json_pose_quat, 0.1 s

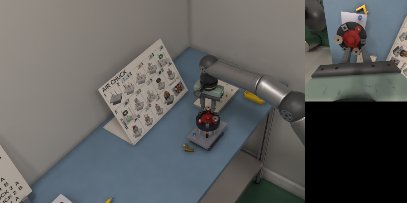R 653 127 154, -1 2 -100, 86 51 0, 33. Base. Camera -197 790 1256, 64 -31 -70, -51 -85 -9
{"arm": {"position": [0.653, 0.127, 0.154], "rotation": [0.011, -0.493, -0.870, -0.006], "gripper": 0.033}, "base": [0.000, 0.000, 0.000]}

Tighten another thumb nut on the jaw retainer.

{"arm": {"position": [0.654, 0.126, 0.152], "rotation": [0.001, -0.385, -0.923, 0.000]}}
